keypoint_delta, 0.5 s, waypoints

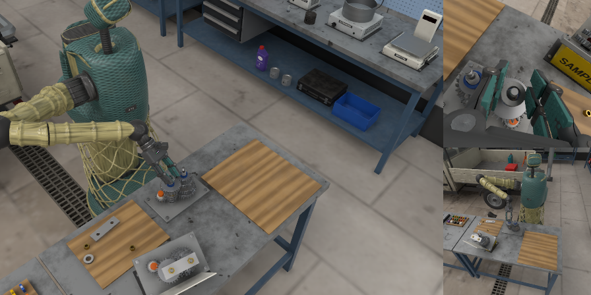R -146 1271 1046, 58 71 -40, -57 1 -82, 37. Base. Camera 1455, 3 72 69, 100 -5 0

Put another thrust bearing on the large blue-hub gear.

R500519500493500489507499509 B500500500
